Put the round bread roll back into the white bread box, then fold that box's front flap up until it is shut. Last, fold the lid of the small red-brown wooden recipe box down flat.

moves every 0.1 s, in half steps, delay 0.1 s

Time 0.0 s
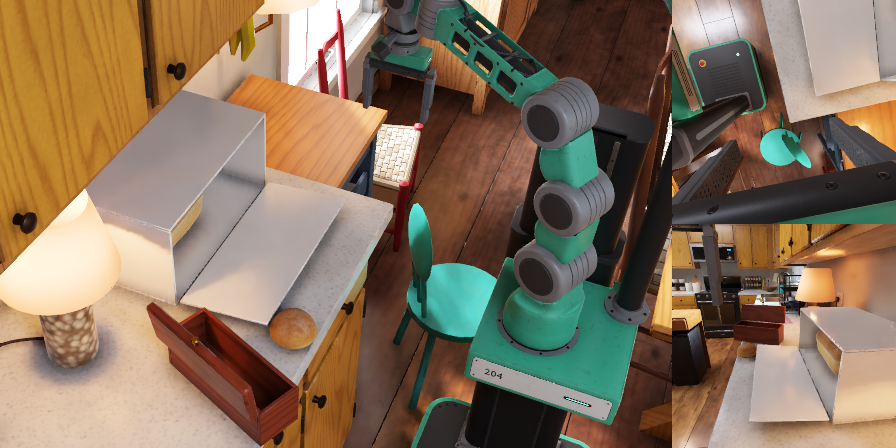C541 R547778652500600500407500538110e609727585

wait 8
R481512487502506502500
R464522476504510504500
R458524474504510504500
R469518480502508504500
R477514483500508504500
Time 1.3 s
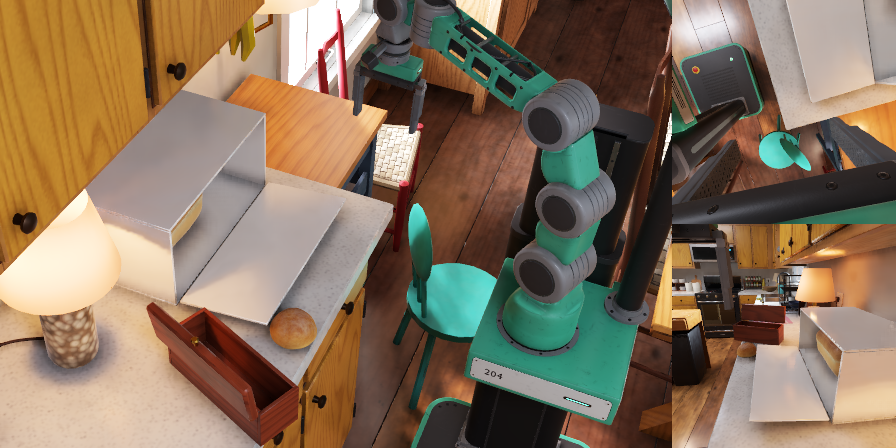C541 R541781648498600502410497543110e609727584

R479514479500506504500
R477512481502506504500
R477514483502506504500
R477514485502506504500
R473518478500508506500
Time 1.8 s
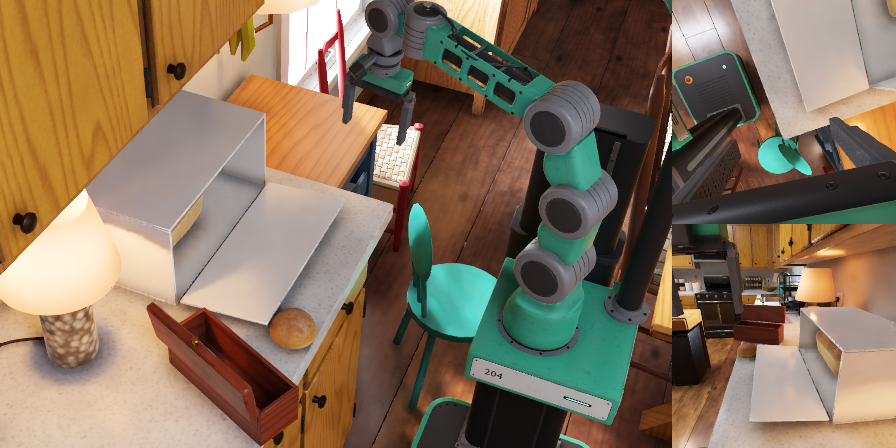C541 R535785644495600504413494548110e610728582

R453530459502514508500
R434544438503522512500
R423554421503526516500
R425556414501530518500
R430556410499532518500
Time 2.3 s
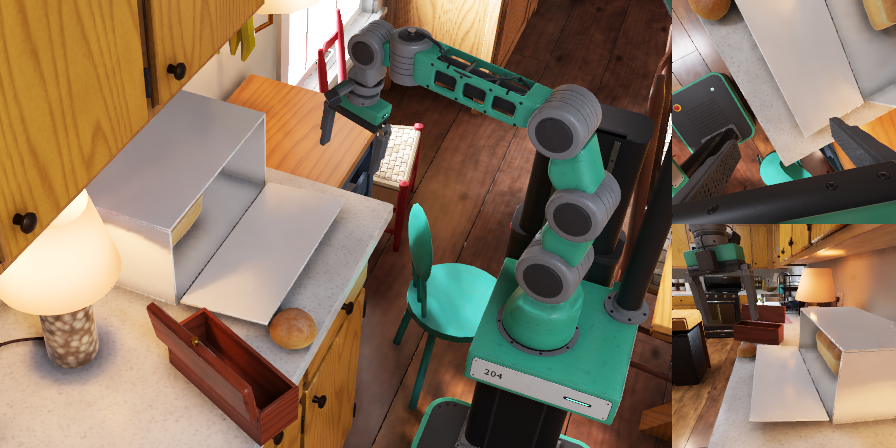C541 R521795629487599508423485563110e611728578

R436556408497534518500
R444556407497536520500
R452556409495538522500
R460552410495538522500
R467550414493538522500
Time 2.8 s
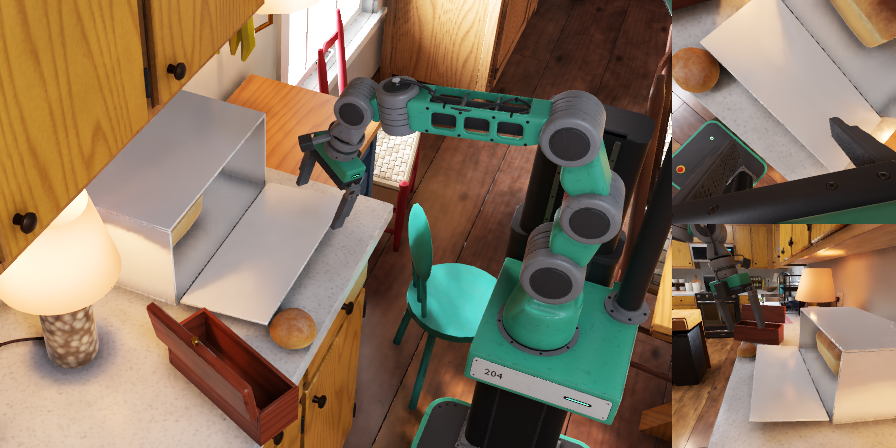C541 R508808607475596512449476583110e614728575

R475550417493536520500
R483548421493536522500
R487544425491536523500
R494544428491536525500
R498540432491534525500
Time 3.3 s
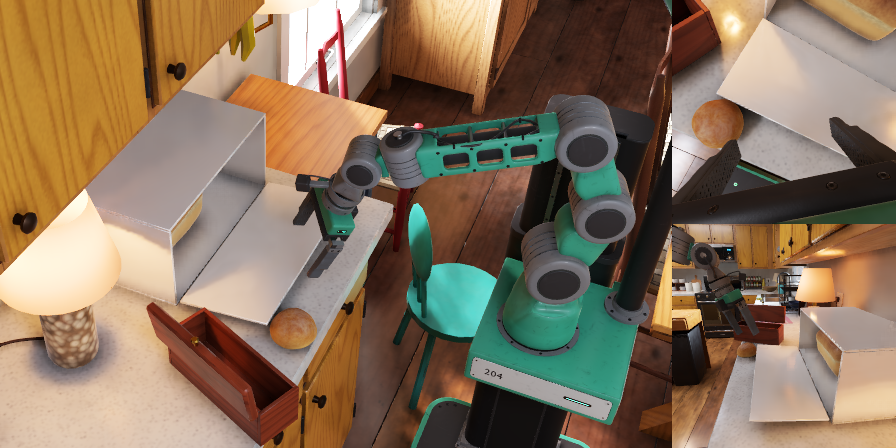C541 R504821587461590517484475596110e618729573

R502538436489532525500
R506534438488530527500
R508532441488530529500
R513526445488528531500
R515522449486526531500
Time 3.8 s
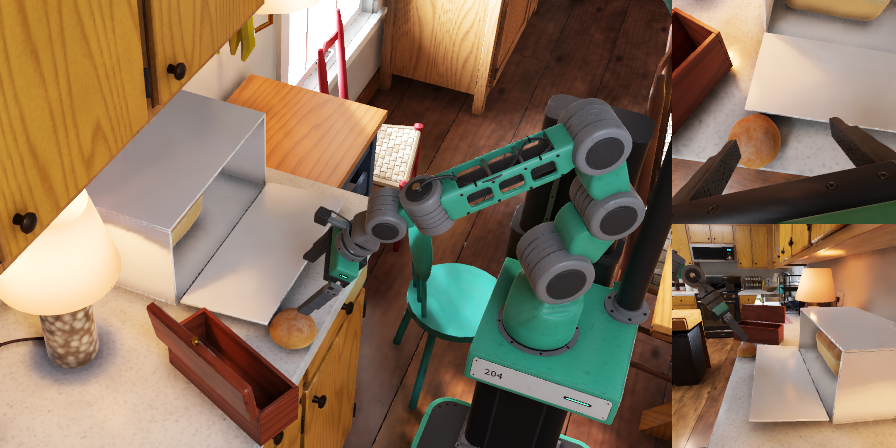C541 R506828574447582521511483598110e623731574

R517518453484522531500
R515514457484520529500
R512510465487514525500
R511508475491510519500
R505504488
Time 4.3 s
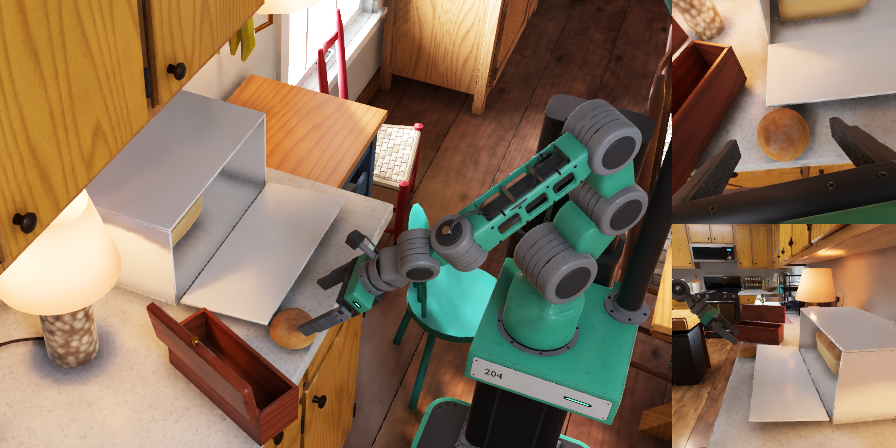C541 R509831565433571521528498596110e626733576

hold
hold
R500500500500500500500
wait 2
R494512500
R486528503
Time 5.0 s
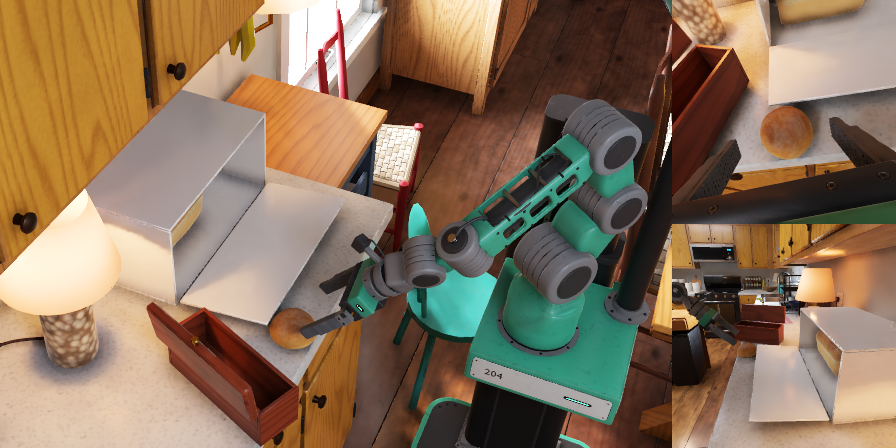C541 R509831564432570521529500596110e626733576

R476546505
R467556510
R465556510
R463550512
R465540510
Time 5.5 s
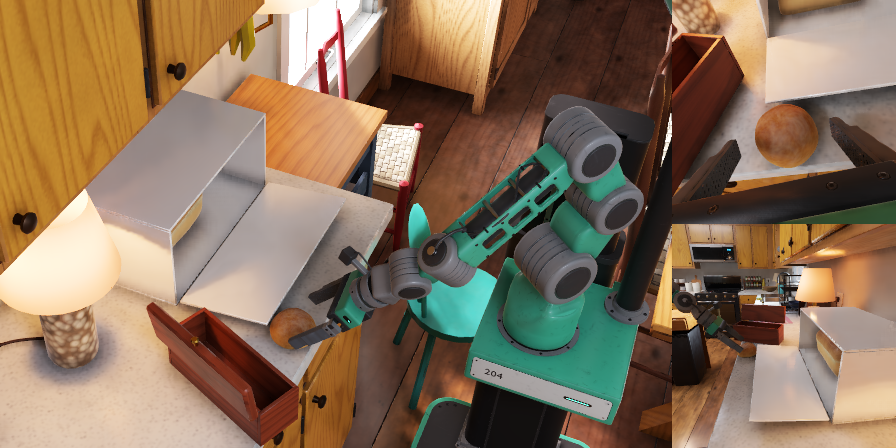C541 R502844566433571521529499596110e613735570

R469534510
R478524507
hold
R498502500
R500498500498500500463
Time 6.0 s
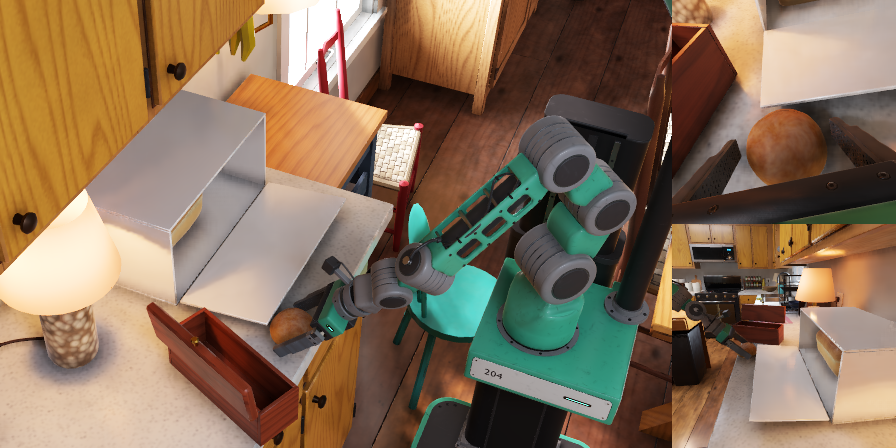C541 R497849568432571521529500596110e607736568

hold
R500500500500500500500
R500500500
hold
hold
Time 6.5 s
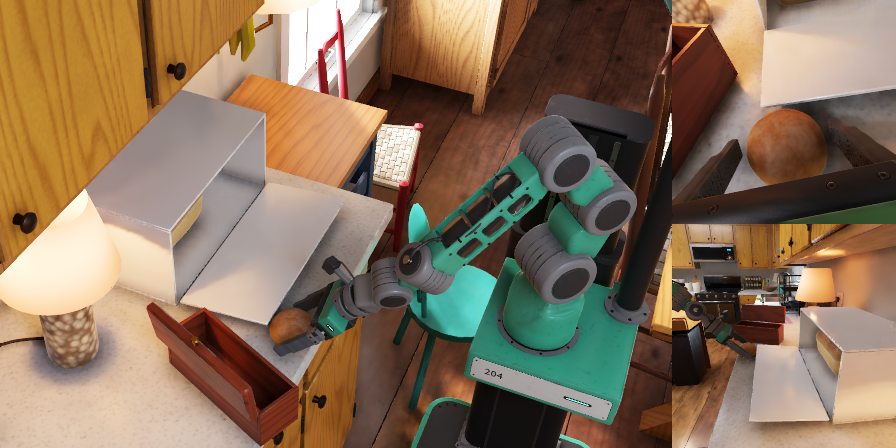C541 R497849567432571521529500596097e607736568

hold
hold
hold
hold
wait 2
R508480498
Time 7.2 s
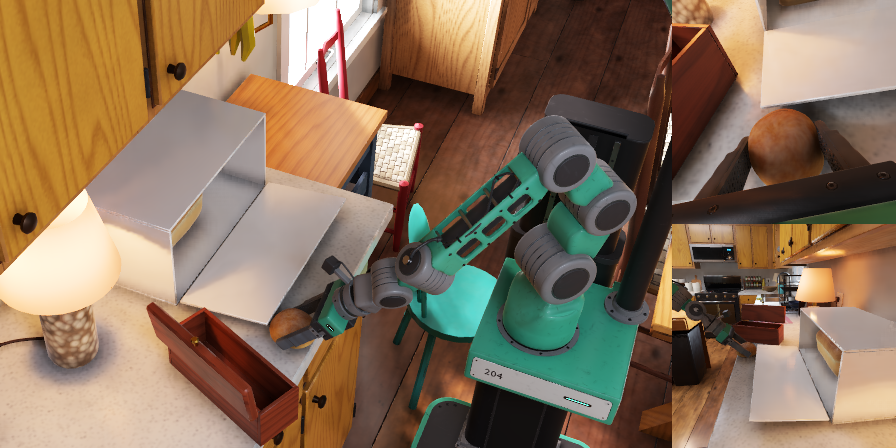C541 R497849568432571521529500596073e607736568

R518458495
R528432494
R530422502500502500500
R522428533
R512442567500504500500
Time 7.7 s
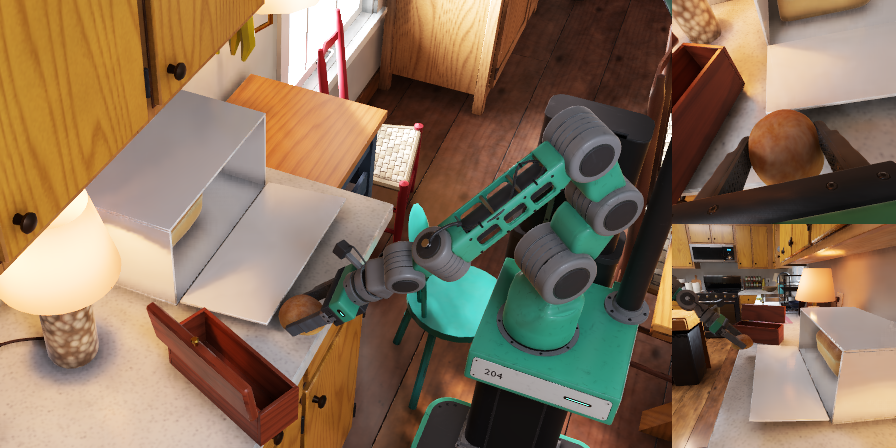C541 R502834569432570521530500596073e621733573

R498470596500506498500
R489486609500506500500
R483496613500506500500
R485496613500506500500
R485496613
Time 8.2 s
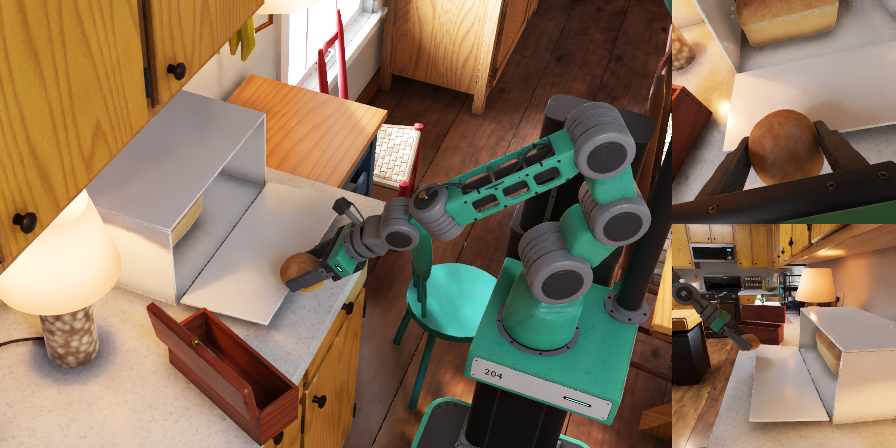C541 R500830594433571523534500594073e624732573

R485496613502504500500
R485498613502506500500
R484496603
R487496583500504502500
R492496561
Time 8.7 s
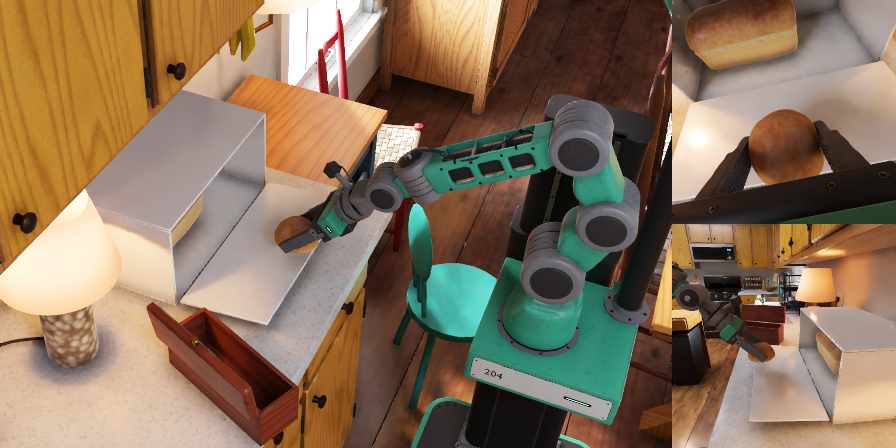C541 R496830619434571526537500593073e616732575

R496498534
R499500512500502500500
hold
hold
hold
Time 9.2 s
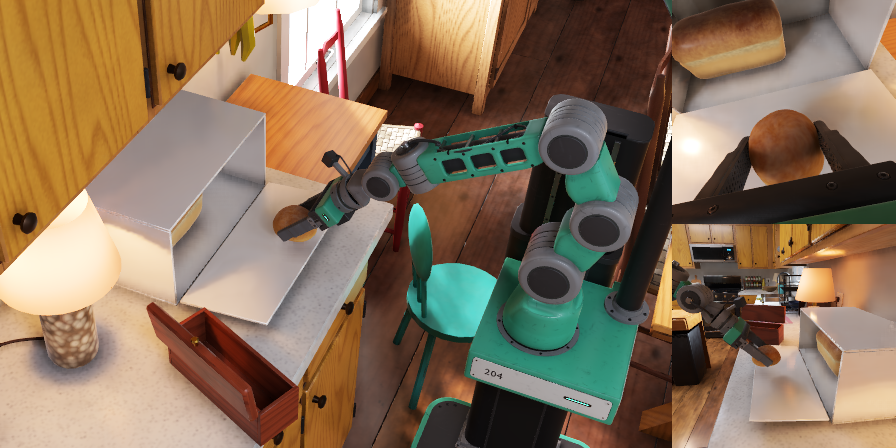C541 R496829623434571527538500593073e614733576

R489504521500502500500
R477508544500506500500
R460514573500508500500
R449516591500512500500
R444518602500512500500
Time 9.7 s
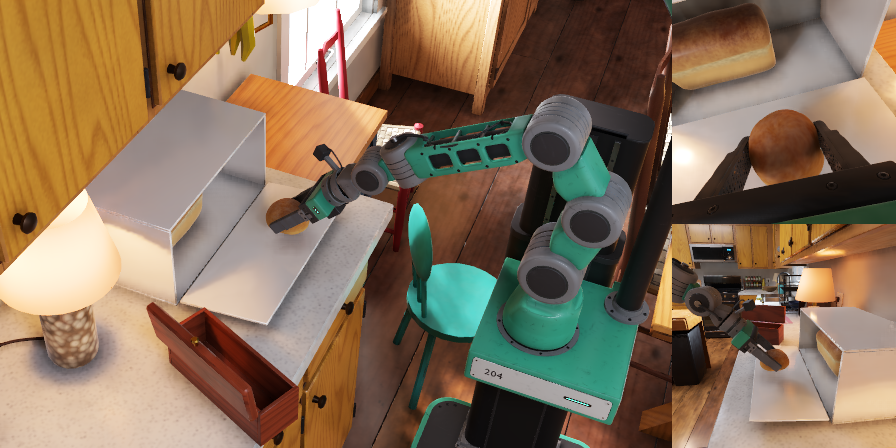C541 R489832635436571530542500591073e604734581

R442520602502512500500
R440520596502512502500
R435520586502510502500
R428520572
R426522561
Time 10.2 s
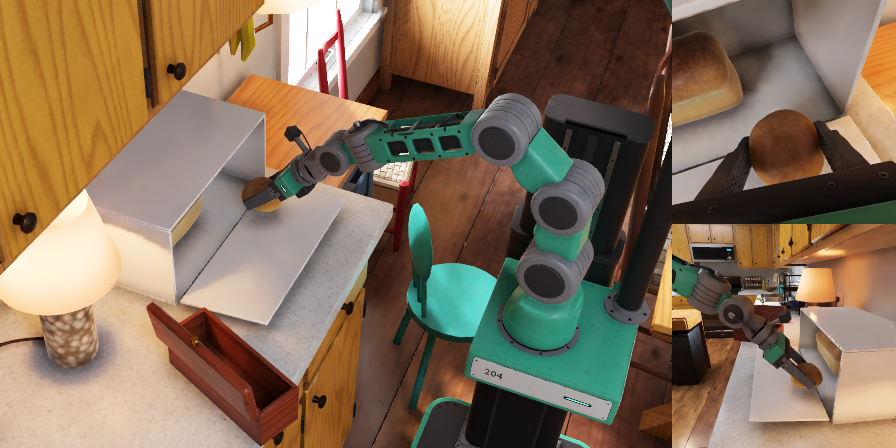C541 R474837657439571535549500587073e586743593

R425524551500502502500
R431526544
R440528536
R450530527
R461530520
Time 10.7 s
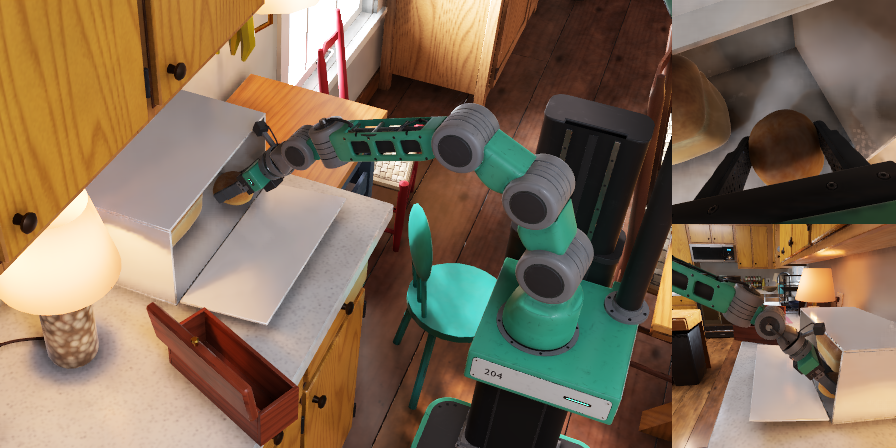C541 R458844667439571535550500586073e573755601

R471528516
R483516509
R492504504
hold
hold
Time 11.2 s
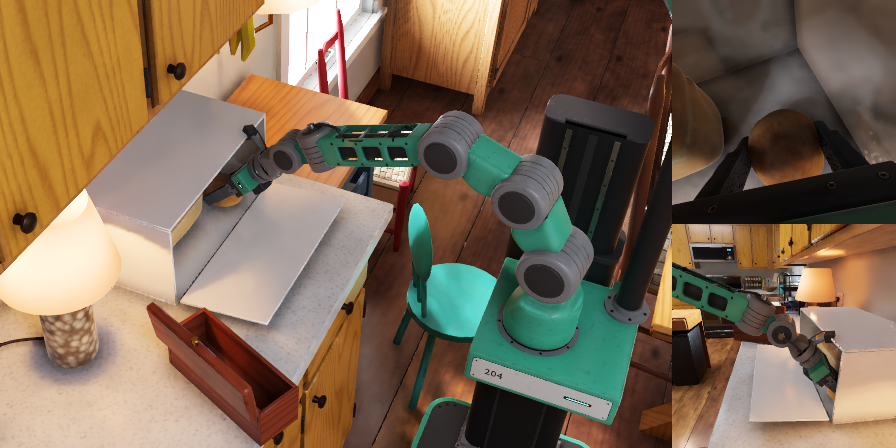C541 R454847669439571535550500586073e569760603

hold
R500502500500500500526
hold
hold
hold
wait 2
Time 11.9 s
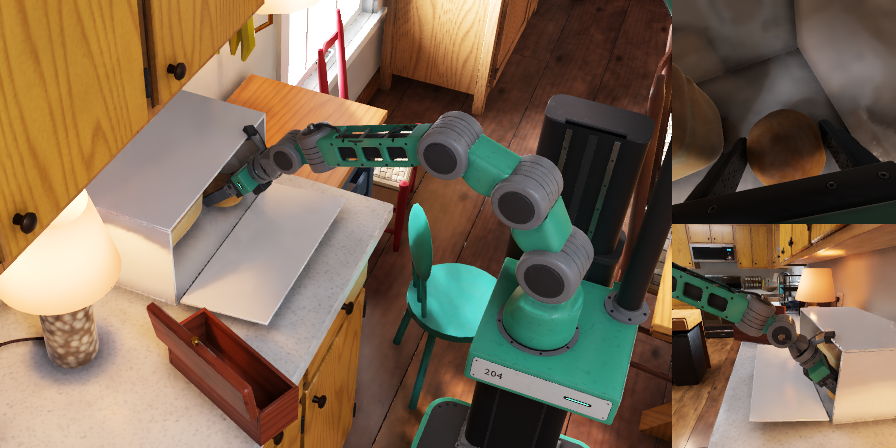C541 R454848669439571535550500586095e569760603

hold
hold
R508490494
R523472487
R543450475
R558436466
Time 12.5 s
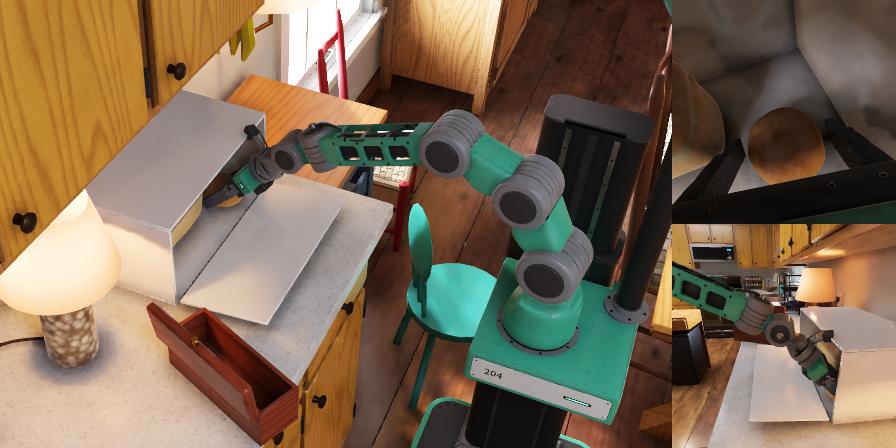C541 R457844667439570536550500586099e573755601

R574438459500498498500
R585448453500496498500
R597466450500496498500
R607484447498494500500
R611500445498492498500
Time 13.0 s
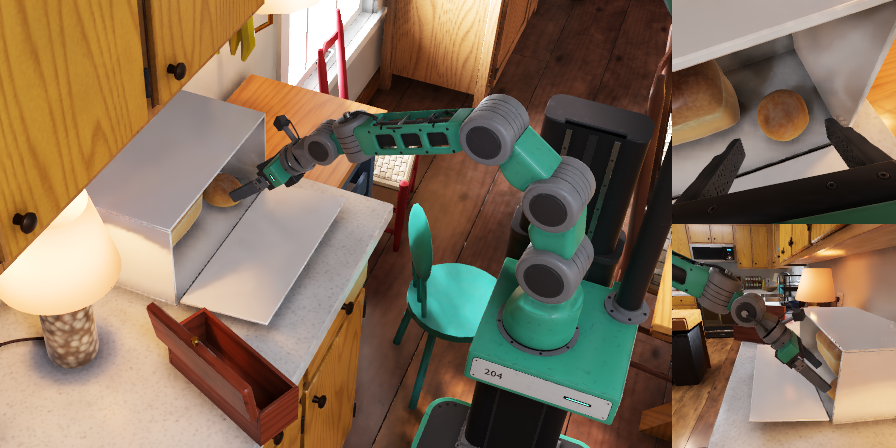C541 R476832657438570535548500587099e592740591

R613506447498492498500
R611506445500492498500
R613506445500492498500
R615506445500492498500
R611508447498492498500
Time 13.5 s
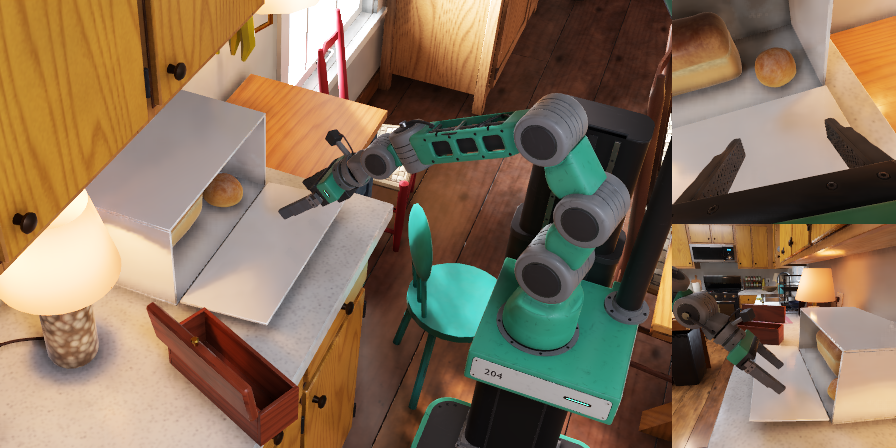C541 R506833643436570530542499591099e613733579

R601522450498492500500
R582544459498492500500
R554560473
R525564486
R508548496
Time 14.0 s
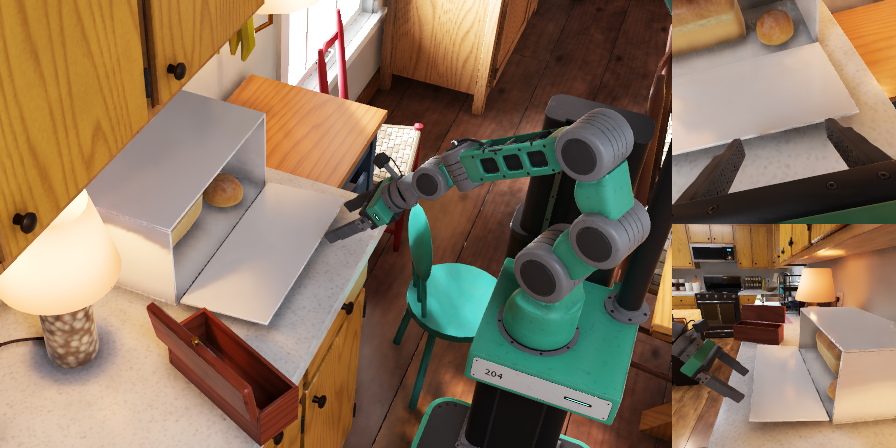C541 R523841635434570527538500593099e621734572

R500526500
R500508500
hold
hold
R484506507
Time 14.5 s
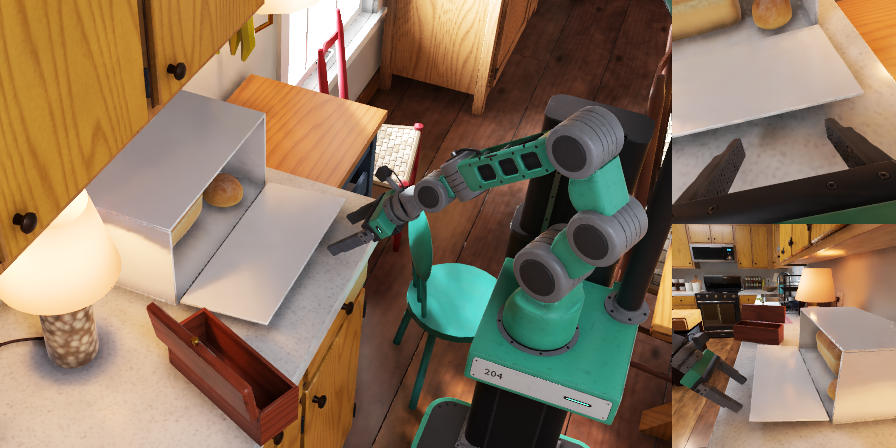C541 R523846635434570527538500593099e619734574

R469512514
R455508519
R453496519
R463468514
R465440514
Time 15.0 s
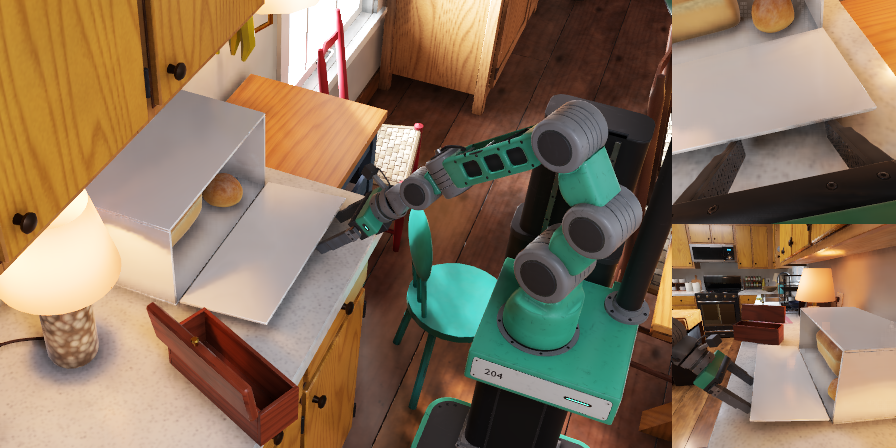C541 R515846638434571526537501593099e613735579

R465420514
R463414516
R457414519
R449418521
R443422523
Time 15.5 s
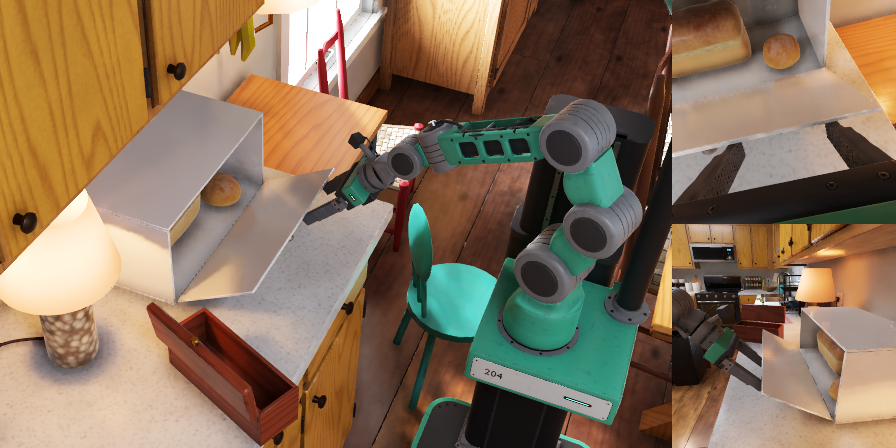C541 R506827642434570526537500593099e616732577

R438430528
R434438528
R432446528
R435460526500500500500
R439468526
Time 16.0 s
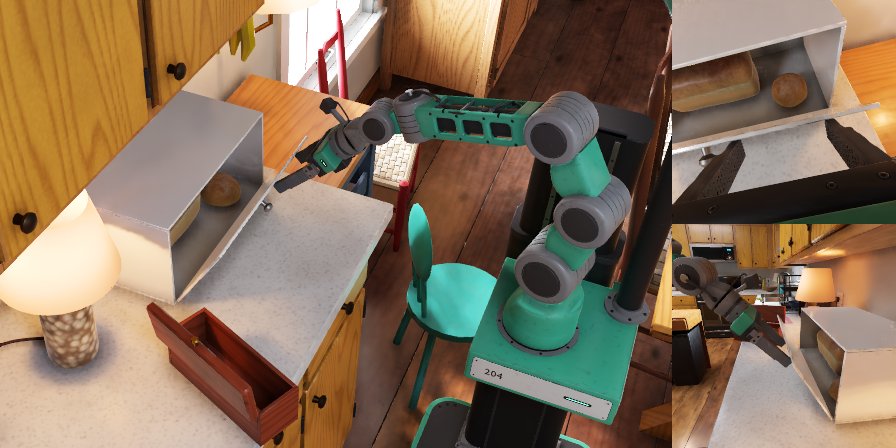C541 R489812649435571526537500593099e608732582

R449480521
R455482519
R461488514
R465492514
R471496512
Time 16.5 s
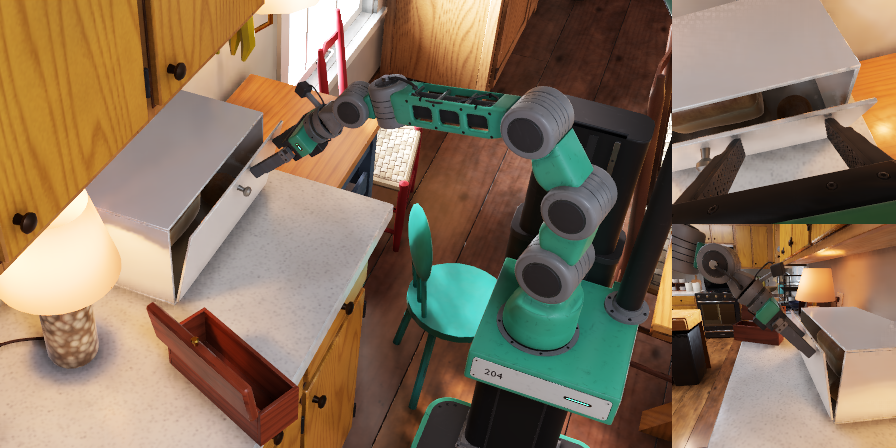C541 R480809652435571526537500593099e600734587

R477496511
R479498509
R479498509
hold
R494498502
